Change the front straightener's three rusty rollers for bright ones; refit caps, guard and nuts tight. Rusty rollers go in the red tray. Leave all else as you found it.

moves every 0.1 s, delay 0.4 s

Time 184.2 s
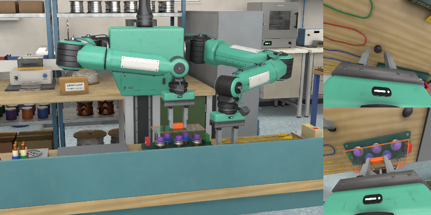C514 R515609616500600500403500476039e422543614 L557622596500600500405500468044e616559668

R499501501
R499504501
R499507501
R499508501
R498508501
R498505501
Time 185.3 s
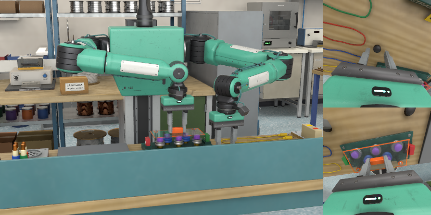C514 R515613616500600500403500477039e422545614 L556622596500600500405500468044e615560668

L499508501
L499512501
L499512501
L499509501
L499505501
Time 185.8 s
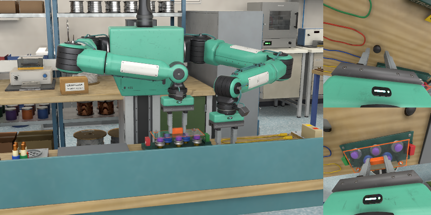C514 R515614616500600500403500477039e422545614 L556624596500600500405500468044e615560668

hold
hold
L499498501499500499460
L499498501499500499460
L499499501500500500460
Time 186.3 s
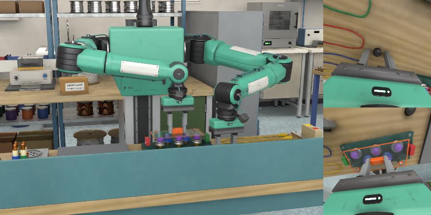C514 R515614616500600500403500477039e422545614 L556628596500600500405500468044e615563668

hold
hold
hold
hold
hold
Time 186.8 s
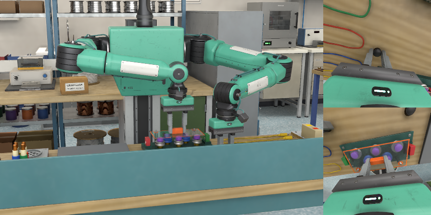C514 R515614616500600500403500477039e422545614 L556628596500600499405500468025e615562668

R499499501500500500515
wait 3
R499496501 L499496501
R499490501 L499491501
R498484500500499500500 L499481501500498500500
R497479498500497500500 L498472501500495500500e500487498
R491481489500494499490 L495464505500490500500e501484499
